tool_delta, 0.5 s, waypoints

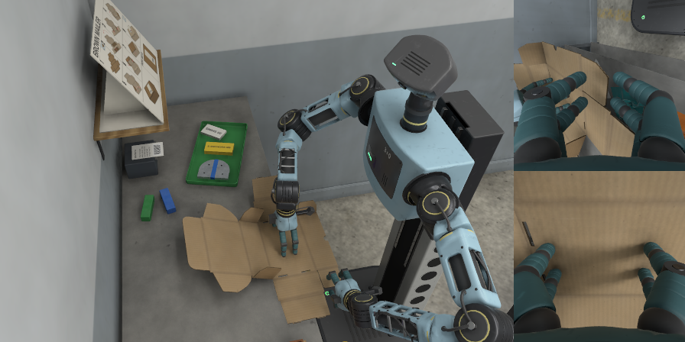R 78 1234 902, 0 100 0, 22 0 -98, 104, tips 19 -60 131, 19 60 131, -19 60 131, -19 -60 131. L 225 1229 724, -17 66 73, 15 75 -64, 30, tips 19 24 131, 19 -23 131, -19 -23 131, -19 23 131. Base. Camera 1249, -1 72 70, 100 1 0

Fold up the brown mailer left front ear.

R500500504500500500498t500502500i500500500m500500501r500502501 L500492531500500500499t500500500i500500500m500501500r500500500 B500500500
